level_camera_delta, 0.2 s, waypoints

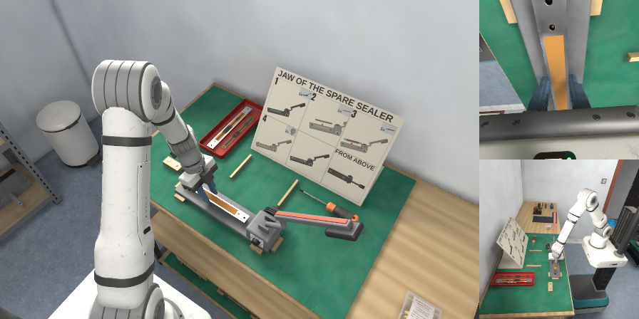R -121 920 595, 26 95 -19, 59 0 81, 27. Base. Camera 978, -2 78 62, 100 3 0

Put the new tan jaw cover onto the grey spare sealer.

R500506501500500500494
